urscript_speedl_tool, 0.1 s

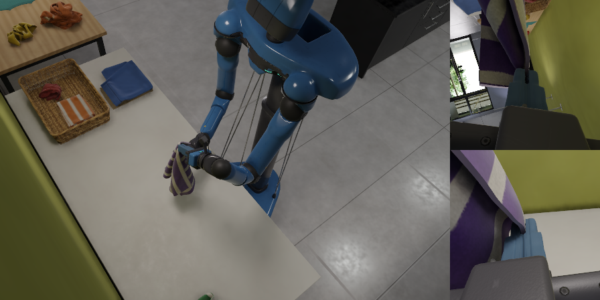R -141 1515 889, -68 7 -73, -73 0 68, 4. L -73 1269 846, -69 37 62, -72 -42 -55, 3. Base. Camera 2554, 7 83 55, 100 -8 0

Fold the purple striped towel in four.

speedl(in_tool([0.000, 0.000, 0.000, 0.00, 0.00, 0.00]), a=5) # right
rq_move(243) # right
speedl(in_tool([0.000, 0.000, 0.000, 0.00, 0.00, 0.00]), a=5) # left
rq_move(251) # left
set_base([0.000, 0.000, 0.00])
